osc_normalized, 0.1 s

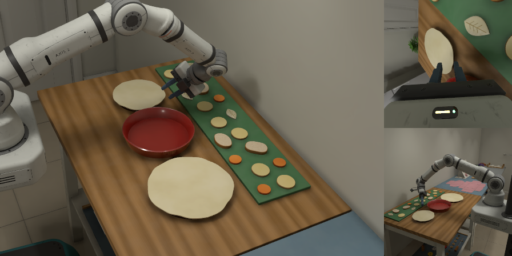R 621 179 71, -50 50 -71, 48 -52 -71, 28. Base. Camera 78 -1244 1125, 32 72 -62, 93 -37 5

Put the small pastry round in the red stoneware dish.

[-0.007, 0.009, -0.033, 0.000, 0.000, 0.000, 0.48, 0.000, 0.000, 0.000]
